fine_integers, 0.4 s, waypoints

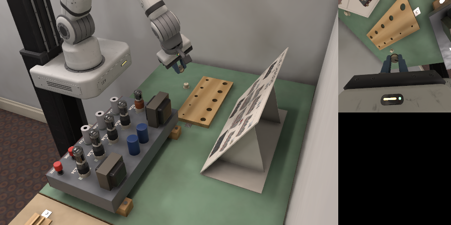R 486 8 201, -2 45 -89, -51 -77 -38, 19. Base. Camera 902 -896 795, -36 69 -62, 90 42 -6
48608,788,20099,-25933,6997,1980,1917,0,0,0

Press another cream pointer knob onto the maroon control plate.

41727,-5743,22099,-22382,12398,2664,0,21,-1,0
